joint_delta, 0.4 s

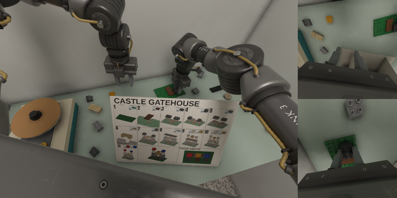R joints 85 -13 -121 35 -67 21 18, 628 -31 26, 0 0 -100, -82 -58 0, 30. L joints 114 28 -116 117 -68 13 5, 468 200 195, 0 0 -100, 15 -99 0, 42. Torso joints 742. Base. Camera 117 17 627, 56 13 -82, 23 -97 0

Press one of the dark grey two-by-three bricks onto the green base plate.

R505509513521497486507514 L501501501502500500501500 B500500500
